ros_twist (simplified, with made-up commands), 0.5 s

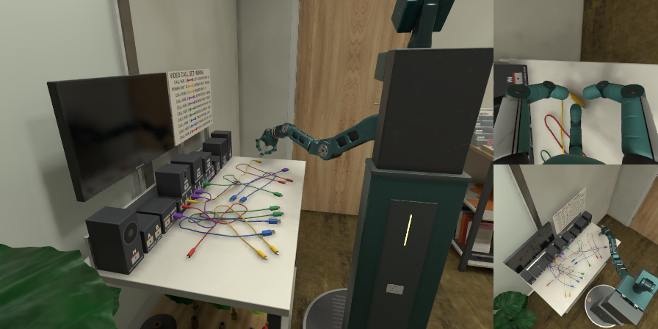R 532 552 47, 26 45 -86, -43 -74 -51, 25, tips 0 -21 136, 18 11 136, -18 10 136. Base. Camera -926 278 535, 91 23 -35, 24 -97 -1

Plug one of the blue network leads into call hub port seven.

twist: {linear: {x: -0.083, y: 0.004, z: 0.023}, angular: {x: 0.02, y: 0.02, z: 0.35}}
gripper: {position: 0.018}
thumb: {thumb_x: 0.000, thumb_y: 0.005, thumb_z: -0.002}
index: {index_x: -0.010, index_y: -0.005, index_z: -0.004}
middle: {middle_x: 0.010, middle_y: -0.005, middle_z: -0.004}
cmd_vel: {linear: {x: 0.000, y: 0.000}, angular: {z: 0.000}}
